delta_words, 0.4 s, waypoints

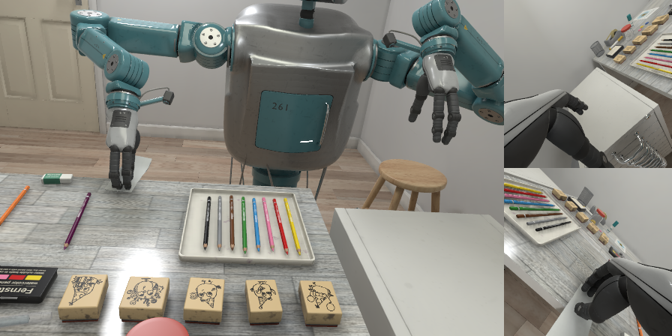R -221 365 685, 0 100 -1, 6 -1 -100, 23, tips 15 29 124, 21 67 125, 4 67 125. L 363 214 714, 0 100 0, -5 0 100, 96, tips 15 12 123, 21 -106 124, 4 -106 125. Camera 380, 4 42 91, 100 -9 0

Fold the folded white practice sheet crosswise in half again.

R down 4 near 2 ccw 1 open 4t500495501i500500500m500498500 L right 0
